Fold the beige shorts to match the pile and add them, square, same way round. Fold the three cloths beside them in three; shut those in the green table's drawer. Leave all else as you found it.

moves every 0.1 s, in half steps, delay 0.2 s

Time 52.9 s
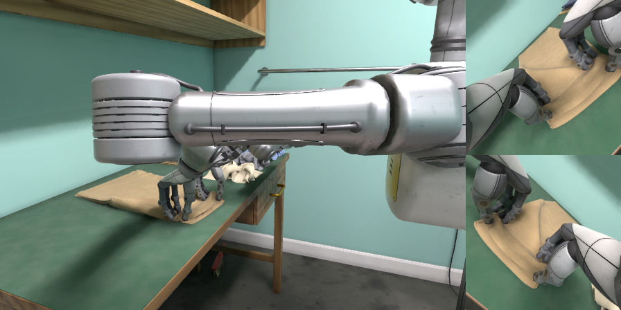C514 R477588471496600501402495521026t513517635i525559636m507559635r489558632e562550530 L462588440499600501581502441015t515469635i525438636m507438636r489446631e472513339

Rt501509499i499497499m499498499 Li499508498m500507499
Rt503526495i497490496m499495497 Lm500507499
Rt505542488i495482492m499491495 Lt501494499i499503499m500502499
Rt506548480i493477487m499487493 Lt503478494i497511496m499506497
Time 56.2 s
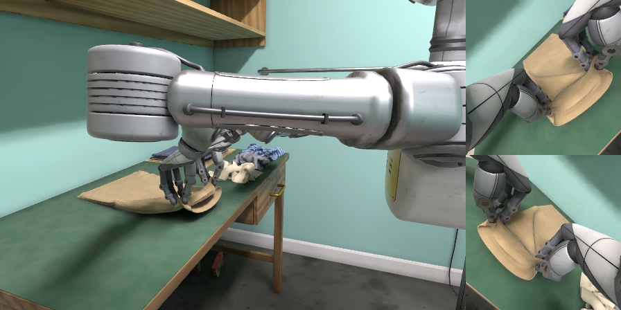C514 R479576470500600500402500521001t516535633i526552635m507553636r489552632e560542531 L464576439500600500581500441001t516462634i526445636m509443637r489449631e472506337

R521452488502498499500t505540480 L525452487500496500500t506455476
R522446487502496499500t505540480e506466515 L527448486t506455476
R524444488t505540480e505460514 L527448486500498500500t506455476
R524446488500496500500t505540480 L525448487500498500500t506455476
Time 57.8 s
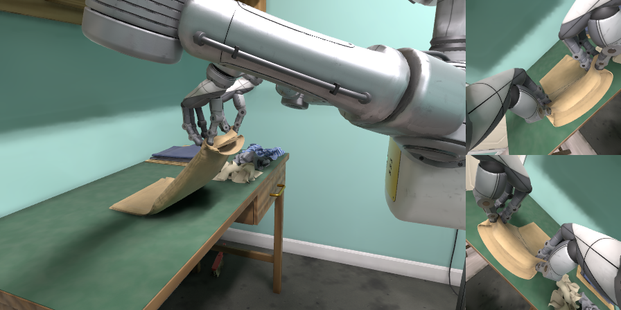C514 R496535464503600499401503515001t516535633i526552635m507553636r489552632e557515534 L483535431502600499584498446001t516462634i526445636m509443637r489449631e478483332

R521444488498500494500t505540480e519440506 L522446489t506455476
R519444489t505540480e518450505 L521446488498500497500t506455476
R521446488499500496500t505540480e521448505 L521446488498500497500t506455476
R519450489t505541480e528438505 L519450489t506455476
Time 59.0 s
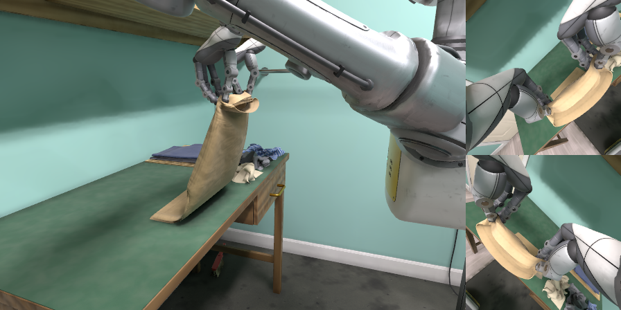C514 R505512460508600498402509515001t516536633i526552635m507553637r489552632e561487532 L492511428507600496584492446001t516462634i526445636m509443637r489449631e483470332

Rt505541479 Lt506455476
Rt505541479 Lt506455476
Rt505541479 Lt506455476
Rt505541479 Lt506455476
R501498494t505541479 L501498494t506455476
R500496490500500497500t505541479 L500496490499500498500t506455476
R500492486t505541479 L500492486t506455476
R499488481500500497500t505541479e502486496 L499490481498500497500t506455476
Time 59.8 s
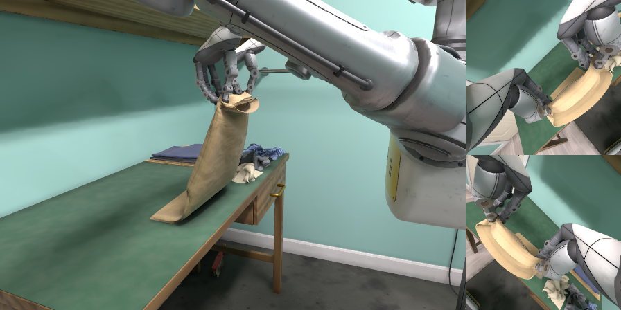C514 R505512460508600498402509515001t516536633i526552635m507553637r489552632e561487532 L492511428507600496584492446001t516462634i526445636m509443637r489449631e483470331

R499486478500500497500t505541479e505480497 L499488478498500497500t506455476
R500484476499500496500t505541479e505474494 L500486476498500497500t506455476
R500486476t505541479e505476494 L500486476498500497500t506455476
R498486477500498497500t505541479e504482495 L498486477498500497500t506455476
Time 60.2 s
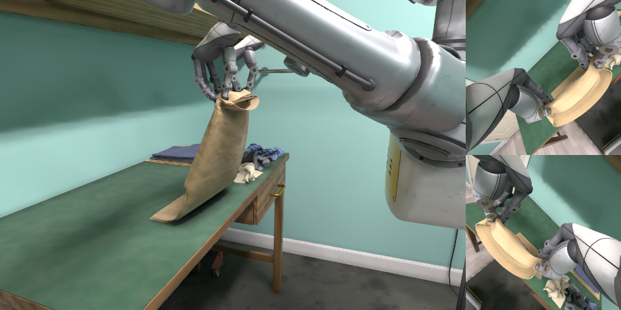C514 R505510457511599498402511516001t516536633i526552635m507553637r489552632e559484530 L492510425509599494584489446001t516462634i526445636m509443637r489449631e484470329

R499488481500498497500t505541479 L499488481t506455476
R500490486t505541479 L500492486499500498500t506455476
R501492487499500498500t505541479 L501494487499500498500t506455476
Rt505541479 Lt506455476
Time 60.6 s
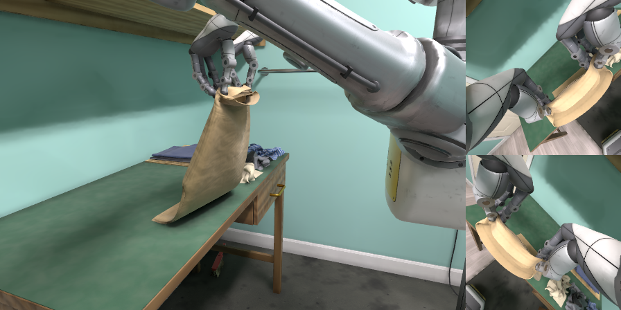C514 R504507453513599499402513515001t516536633i526552635m507553637r489552632e558479527 L491507421511599493583487446001t516462634i526445636m509443637r489449631e485470326

Rt505541479 Lt506455476
Rt505541479 Lt506455476
Rt505541479 Lt506455476
Rt505541479 Lt506455476
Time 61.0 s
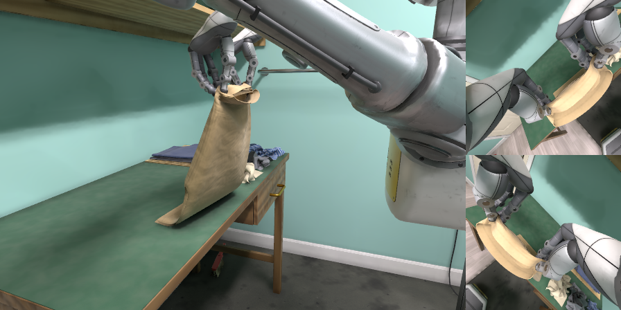C514 R504506452514599498402514515001t516536633i526552635m507553637r489552632e557478526 L491506420512599493583486446001t516462634i526445636m509443637r489449631e485470325

Rt505541479 Lt506455476
Rt505541479 Lt506455476
Rt505541479 Lt506455476
Rt505541479 Lt506455476
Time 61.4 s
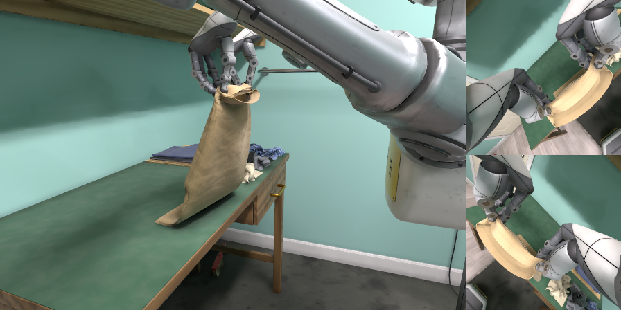C514 R504506452514599498402514515001t516536633i526552635m507553637r489552632e557478526 L491506420512599493583486446001t516462634i526445636m509443637r489449631e485470325

Rt505541479 Lt506455476
Rt505541479 Lt506455476
R502504496t505541479 L501504494t506455476
R506512491500502497500t505541479 L504512492499500498500t506455476e499496508
R508524487499502496500t505541479 L506524488498502497500t506455476
R510536483498502494500t505541479 L506536484497502495500t506455476
R511544480500502493500t505541479 L505544482495502493500t506455476
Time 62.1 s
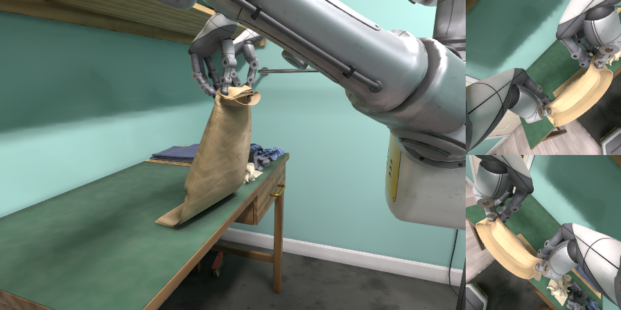C514 R505508451515599498402515515001t516536633i526552635m507553636r489552632e557478526 L492508419512599492583485446001t516462634i526445636m509443637r489449631e485470324

R509548481499504491500t505541479 L504548485495504493500t506455476
R507550483499504491500t505541479 L504550485495504493500t506455476
R507550485499504491500t505541479 L502552486494504492500t506455476
R505550487499502491500t505541479 L501552487494502492500t506455476
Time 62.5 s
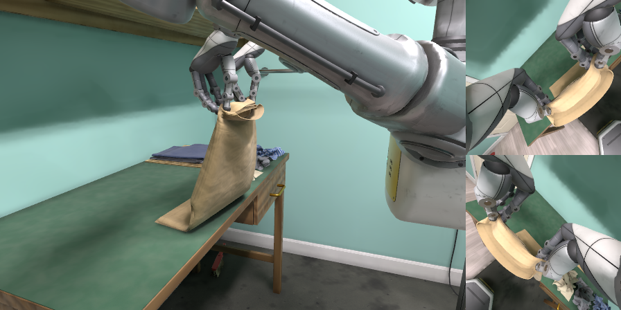C514 R507517448520598496404520517001t516536633i526552635m507553636r489552632e554482525 L493517416516598489581480445001t516462634i526445636m509443637r489449631e484473323

R502552489498502490500t505541479 L499550488494504492500t506455476
R499554491498504490500t505541479 L499552491494504492500t506455476
R498552494498504490500t505541479 L498552494494504492500t506455476
R493550497499502491500t505541479 L494550499494502492500t506455476e486520522
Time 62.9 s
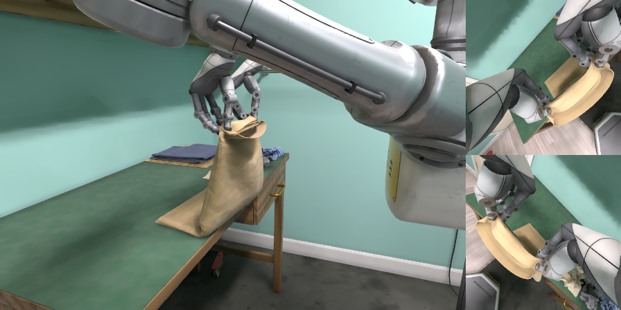C514 R508527446526596494406527519001t516536633i526552635m507553636r489552632e551487525 L493527414522596484578473444001t516462634i526445636m509443637r489449631e482479322

R483546504500502493500t505541479 L485546506495502493500t506455476e486518525
R474540511500500493500t505541479 L474540511497500495500t506455476
R466534514498500494500t505541479 L465536513497500495500t506455476
R464534515499500496500t505541479 L463532514498500497500t506455476
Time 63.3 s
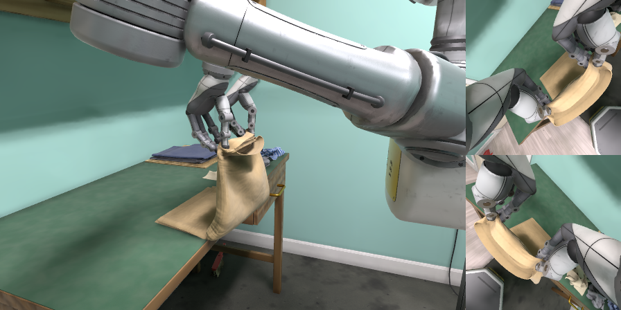C514 R506537447532594493408533521001t516536633i526552635m507553636r489552632e549493524 L491537415526594480576467444001t516462634i526445636m509443637r489449631e480484323

R463532517499500496500t505541479 L463532517498500497500t506455476
R464532515499500496500t505541479 L464532515498500497500t506455476
R464532515499500496500t505541479 L464534515498500497500t506455476
R466536514500500497500t505541479 L465536513496500498500t506455476
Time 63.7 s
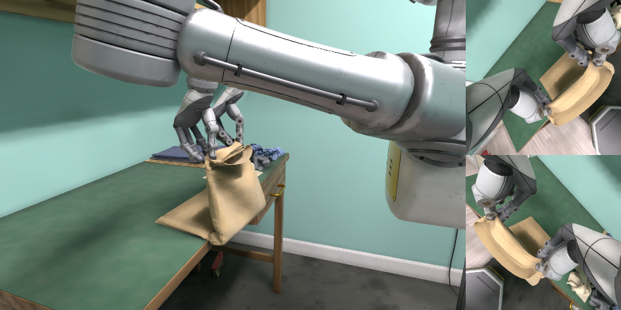C514 R498544450536593492409537520001t516536633i526552635m507553636r489552632e547499525 L483544419530593478575463445001t516462634i526446636m509443637r489449631e477489326

R468538513501500494500t505541479 L466538511496500498500t506455476
R468536513t505541479 L468536513496500498500t506455476
R468536513501502494500t505541479 L468536513496500498500t506455476
R468538513t505541479 L469536515496500498500t506455476
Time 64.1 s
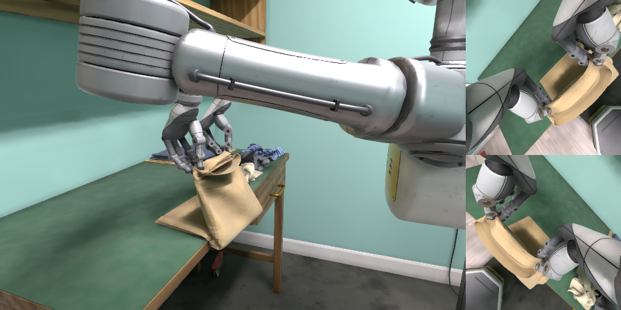C514 R491551454539592491410540519001t516536633i526552635m507553636r489552632e546505524 L476551422533592477573460445001t516462634i526446636m509443637r489449631e475494330

R466538514501500494500t505541479 L469538515496498498500t506455476
R466538514503500493500t505541479 L468538513494498499500t506455476
R468536513t505541479 L468538513494500499500t506455476
R468534510504502495500t505541479 L469536512494500499500t506455476
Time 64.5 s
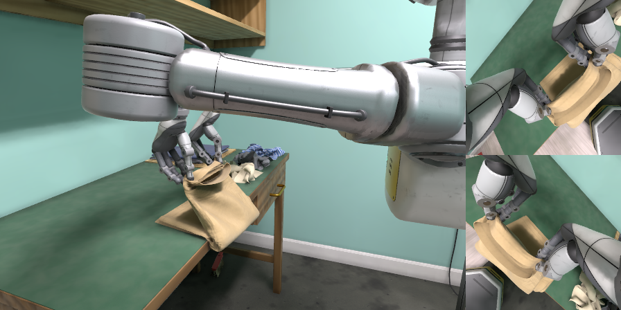C514 R484559457542590490412543518001t516536633i526552635m507553636r489552632e545510523 L469558425536590475572457446001t516462634i526446636m509444637r489449631e473499334

R473532510504502495500t505541479 L472532512t506455476
R476528507504502495500t505541479 L475528510496500501500t506455476
R482520505504500495500t505541479 L484522509496500501500t506455476
R487514502t505541479 L491514504494500502500t506455476
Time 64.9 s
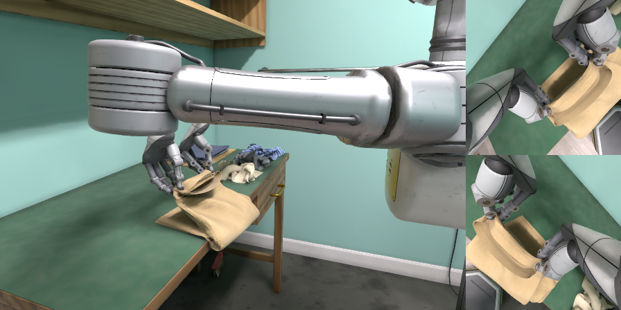C514 R478566460544589489413546518001t516536633i526552635m507553636r489552632e543514521 L463565428538589474571454446001t516462634i526446636m509444637r489449631e472504339

Rt505541479 L496506501t506455476
Rt505541479 Lt506455476
Rt505541479 Lt506455476
Rt505541479 Lt506455476
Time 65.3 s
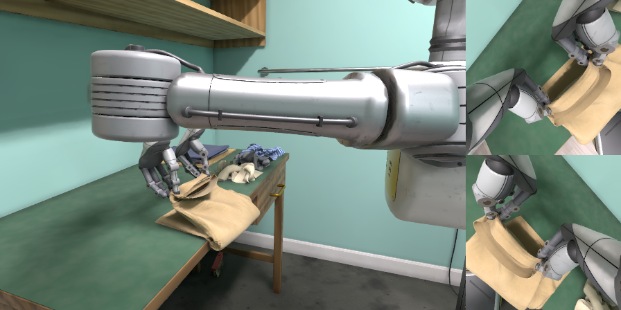C514 R475568461545588488413547517001t516536633i526552635m507553636r489552632e542516520 L461568429539588474570453446001t516462634i526446636m509444637r489449631e472506341

Rt505541479 Lt506455476
R499500498503502498500t505541479 L502502499497500502500t506455476
R497504500500502503500t505541479 L497504500501498502500t506455476
R492508503495502506500t505541479 L493508500508498501500t506455476
R490512507492502510500t505541479 L486512500516498501500t506455476
R489512508489502512500t505541479 L486514500519500499500t506455476
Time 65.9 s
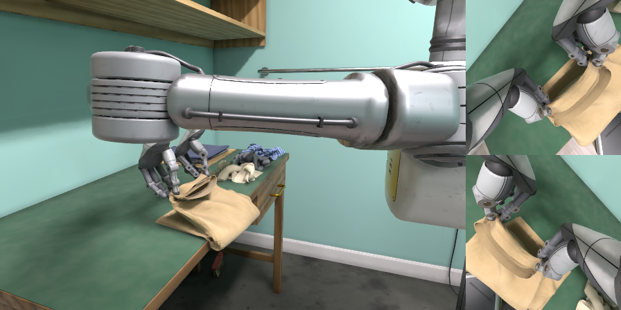C514 R475569461543589487413545517001t516536633i526552635m507553636r489552632e542517521 L460569429539589475571454446001t516462634i526446636m509444637r489449631e472507341

R489512505489500512500t505541479 L487512499518500497500t506455476
R492510506490500510500t505541479 L490510500516498498500t506455476
R495508503491500509500t505541479 L491508501512498499500t506455476
R496506501t505541479 L494506499507500500500t506455476
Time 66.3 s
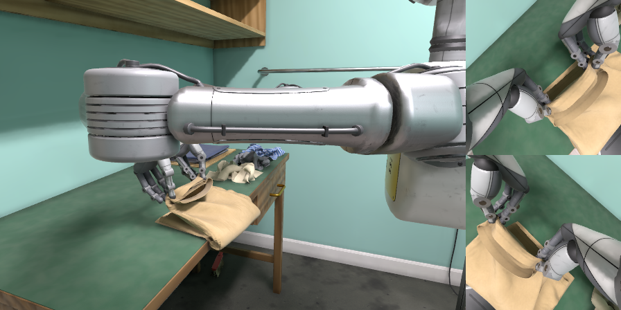C514 R472571462536591480409539515001t516536633i526552635m507553636r489552632e545521524 L457571431540591486571460441001t516462634i526445636m509444637r489449631e472511336

R499502498497500502500t505541479 Lt506455476
Rt505541479 Lt506455476
Rt505541479 Lt506455476
Rt505541480 Lt506455476
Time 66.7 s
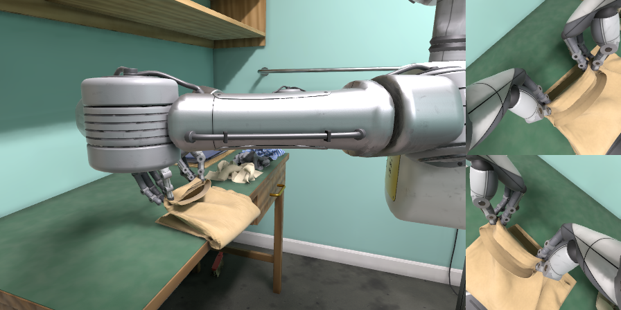C514 R471572463533591477408537514001t516536633i526552635m507553636r489552632e547523526 L456572431540591490571463440001t516462634i526445636m509444637r489449631e472513334

R502500499t505541479 Lt506455476
R501500504t505540479 L500500503t506455476
R500502510t505540479 L500502510t506455476
R500502517t505540479 L500502517t506455476
R498504521t505540480 L501504522t506455476
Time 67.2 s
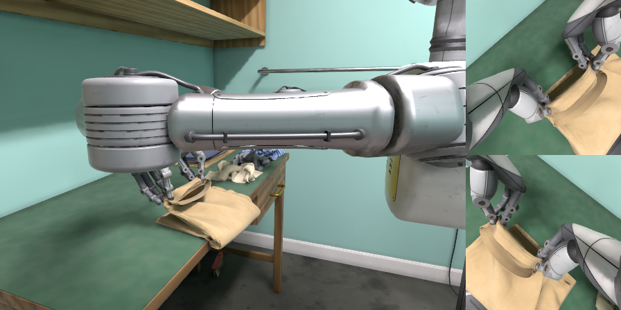C514 R471572464533591477408537514001t516536633i526552635m507553636r489552632e548523526 L456572432540591490571463440001t516462634i526445636m509444637r489449631e472513334

R495506521t505540480 L495506521t506455476
R493510517t505540479 L490510517t506455476
R488514511t505540479 L488516511t506455476
R486518508499500498500t505540479 L487520506500500497500t506455476
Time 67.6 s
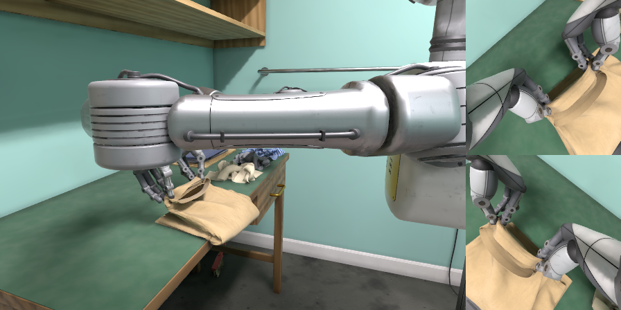C514 R470573468533591476408537514001t516536633i526552635m507553636r489552632e549524527 L455573436540591490571463440001t516462634i526445636m509444637r489449631e472514339

R485520503t505540480 L488522504t506455476
R487522502500500497500t505540480 L487522502499500498500t506455476
R488524501t505540479 L488524501t506455476
R488524501500498497500t505541479 L488524501499502498500t506455476
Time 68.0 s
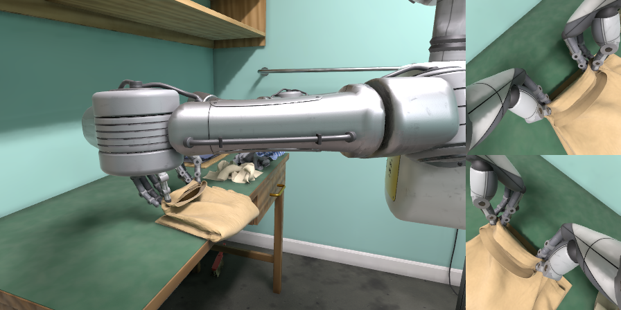C514 R467577470534591476409538513001t516536633i526552635m507553636r489552632e548525526 L452577438541591490570461440001t516462634i526445636m509444637r489449631e471516342

R487522502t505541479 L486522500t506455476
R484520499t505540479e497504495 L483520497t506455476
R484516492t505540479 L483516493t506455476
R482512485t505540479 L485514486t506455476
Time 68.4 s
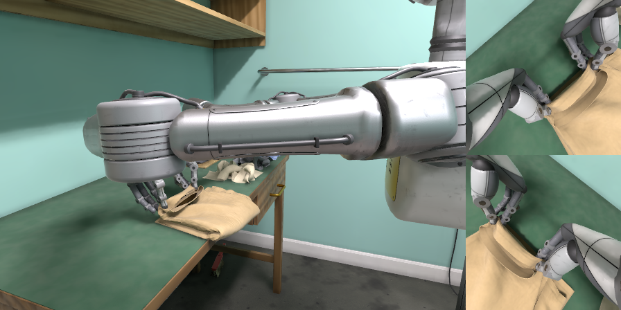C514 R464582471536590476409540513001t516536633i526552635m507553636r489552632e546528524 L449582439542590489569460440001t516462634i526445636m509444637r489449631e471519345

R484510484t505540480 L486510483t506455476
R487508485t505540480 L486508483t506455476
R491506487t505540479 L488506486t506455476
R495504489t505540479 L493504490t506455476
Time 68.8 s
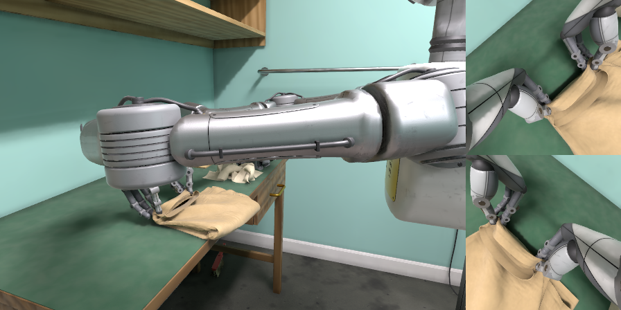C514 R461584468536590476409540513001t516536633i526552635m507553636r489552632e544528521 L446584437542590489569460440001t516462634i526445636m509444637r489449631e471521344

Rt505540479 L497502492t506455476
Rt505540480 Lt506455476
Rt505540480 Lt506455476
Rt505540479 Lt506455476
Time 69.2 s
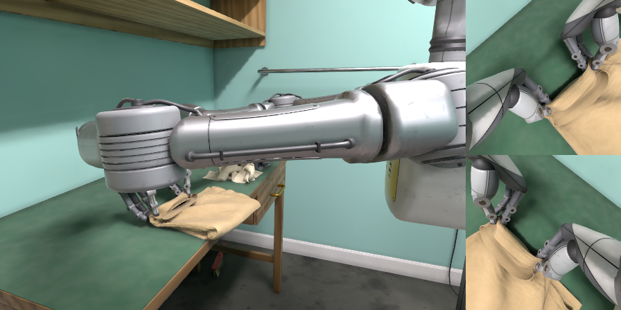C514 R460585467536590476409540513001t516536633i526552635m507553636r489552632e542529519 L445585435542590489569460440001t516462634i526445636m509444637r489449631e471522343

Rt505540479 Lt506455476
Rt505540479 Lt506455476
Rt505540480 Lt506455476
Rt505540480 Lt506455476
Rt505540479 Lt506455476
Rt505540479 Lt506455476
Rt505540479 Lt506455476
Rt505540480 Lt506455476
Rt505540481 Lt506455477
Rt503533485i494483491m499492494r500506501 L500502497500500500500t504463483i494520490m497510494r500494502
Rt498505499i501512502m500517501r499527504 Lt499495498i500491501m499485500r499476504
Rt494471502i501542503m500542501r500546501 Lt494530501i501461502m500461500r500457502
Rt494462501i500548500m499543500r500544498 L500500497t493542500i500454499m499458499r500457499
Rt493456498i498535498m499531498 Lt493546497i499462497m499469498
Rt497478497i497517497m499518497r500518497 Lt497522497i498482497m499484498r500483498
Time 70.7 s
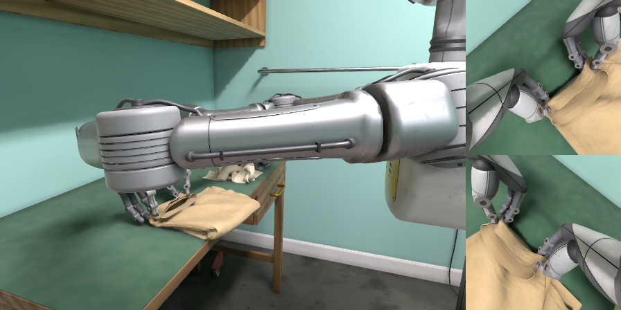C514 R460585467536590476409540513019t516534634i527567638m507571638r488578635e542529519 L445585435542590489569460440018t516464634i526433638m508428637r488425635e471522343

R499506498499500498500t499494499m500513498r500513498 Lt499505499i499495499m499488499r500487497
Rt500503500m500512498r500512498 Lt500497501m499489499r500486497
Rm500510499r499511498 Lm500490499r500487497
Lm500490499r500489498
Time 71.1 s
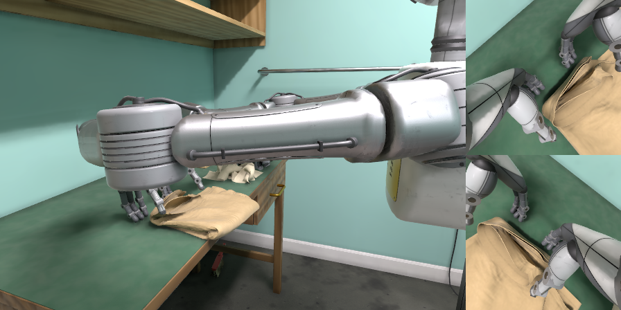C514 R460584467536590476409539513092t509494633i525604636m506601635r489601631e542528519 L445584435541590489570461440092t509506633i525395635m507400635r489401632e471521343

Rm500507500r499508499
Lm500492500
Ri501500500m500506501 Lr499494500
Lm500493501
R500504500498502501500 L500504497502500499500r498495500
R502496499499502506500 L500496497505498504500
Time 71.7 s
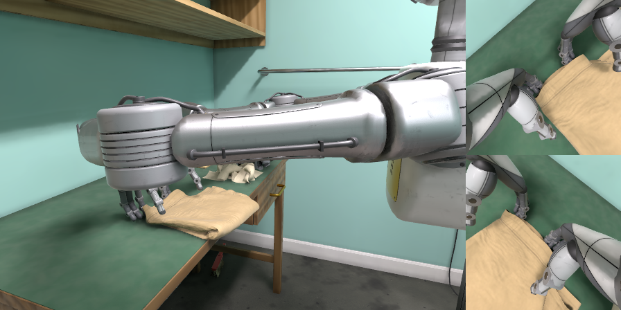C514 R460584467535591476409539513091t510498633i525605636m506605634r489607631e542528519 L445584435541591489570461440092t510503634i525396635m506395634r489393630e471521343

R504484499500504514500r499503500 L504486495511496509500r499498500
R508472497502506520500r500498501 L508472494515494514500m500497500r500503501
R513468494503506525500m500496501r500494501 L510466490520492518500m500505500r501506501e504476461
R513474494502506528500m500494501 L511472492521492519500m500506500e504476461
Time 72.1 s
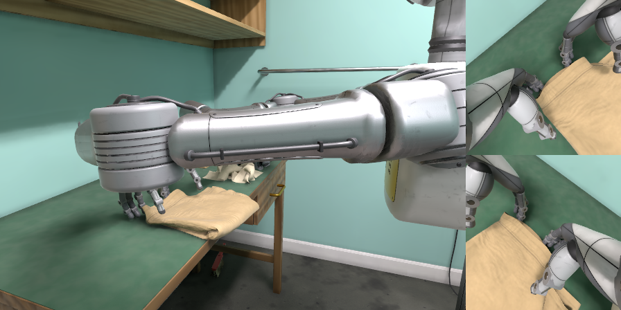C514 R460582467528593476407532515094t510498633i525605636m507611635r488612630e544529522 L445582435537593495573468440095t510503634i525396635m506388635r488389630e472520340

R513486491502508528500m500495500r500496501e525518522 L514486492521492519500m500506500r501503500e506484467
R518498490504510527500e523516518 L518496495518492519500e505494472
R520496483504508527500e534528520 L525494497517492520500r500501500e504492478
R525500477504508527500 L537500496517492520500
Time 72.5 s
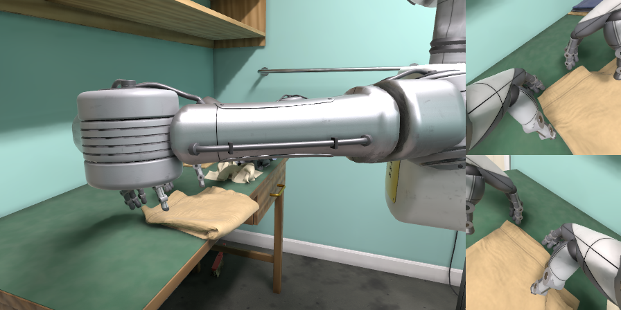C514 R461578466509597477403514521091t510498633i525605636m506605636r488606631e550530527 L447578435523597509580487441091t510503634i525396635m506395635r489394631e473516330

R528502473504510527500 L539500500518492522500
R526502472505510528500 L540500501518492522500
R526504474505510528500 L537502501517492520500
R521504478506508525500 L530502501517492520500
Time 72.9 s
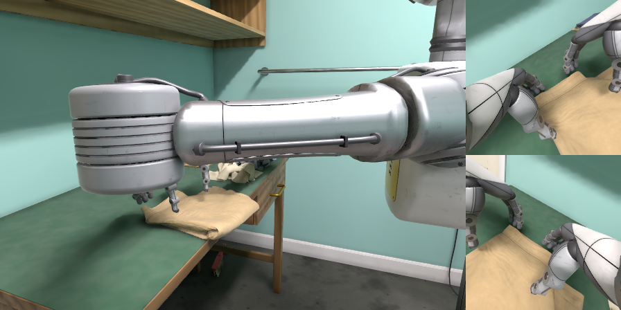C514 R465577463488597480404494528091t510498633i525605636m506605635r488605632e555537530 L453577435507597522583507445091t510503634i525396635m506395635r489395631e475515323

R513510484505508521500 L520508501514492517500
R506520491503504515500 L510520500511494512500
R498530497500502507500 L500528500
R492532503e514516502 L494532502
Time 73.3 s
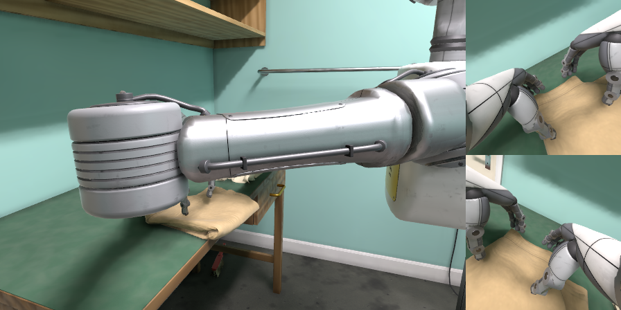C514 R468578459470594485408477533091t510497633i525605636m506605635r488605632e558546529 L458578436493594532584523451091t510503634i525396635m506395635r489395631e476519320

R485524506e507504503 L483524504
R474512511 L473512510
R468504513 L468502513
R464500515 L466500514
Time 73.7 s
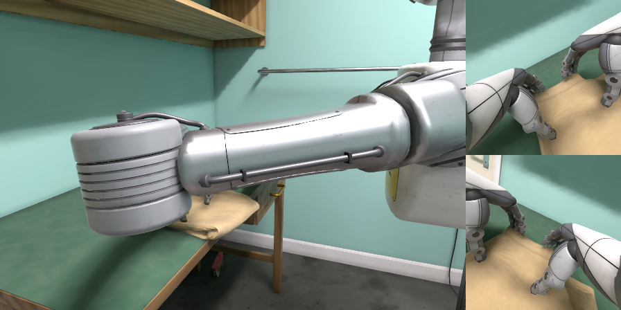C514 R466583460469594485409475533091t510497633i525605636m506605635r488605632e560550528 L455583438492594533584525452091t510503634i525396635m506395635r489395631e476524321

R466500514t500500501 L466502514t500499500
R466500514 L466502514
R467502516t500502501 L466502514
R464502515e496492501 L466500514t500499499
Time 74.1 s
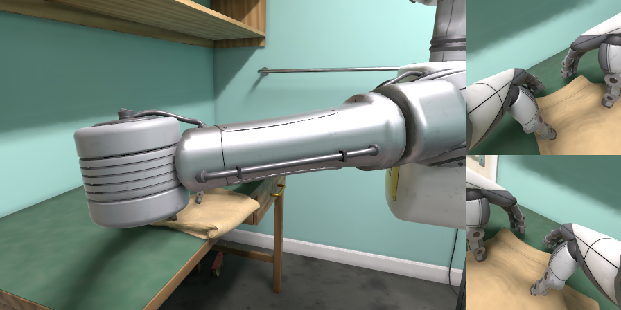C514 R459583464469594484409476533094t510495633i525605636m506605635r488605632e558549527 L448583441492594533584524452091t510503634i525396635m506395635r489395631e475523324

R466502514t501504501e493490500 L466500514
R466500514 L466502514
R466502514t501505500 L466502514
R466502514 L466500514
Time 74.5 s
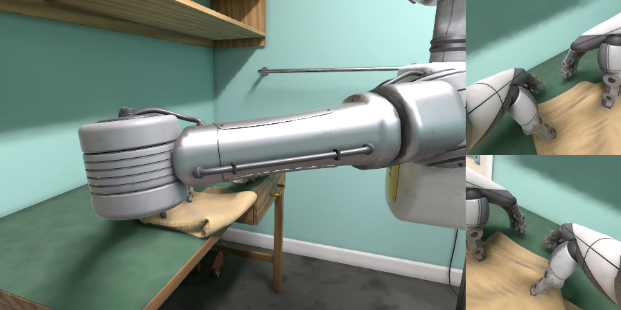C514 R451583467469594484409476533093t510496634i525605636m506605635r488605632e555547526 L441583444492594533584524452090t510502633i525396635m506395635r489395631e474523328

R466500514 L466502514t500499501
R467500516 L466502514
R464500515 L466502514501500502500
R466502514 L466500514
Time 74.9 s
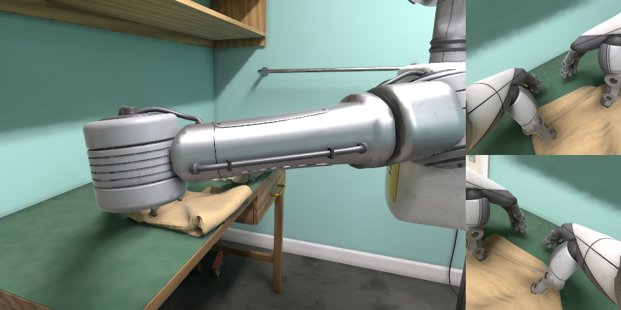C514 R444584470469594484409476533091t510498633i525605636m506605635r488605632e553546524 L434584448492594533584524452090t510502633i525396635m506395635r489395631e473523333

R466500514e490494492 L466500514t500501500
R467500516e491492494 L466500514
R466500514e490492492 L466500514
R466502514e489494491 L466502514t500499500
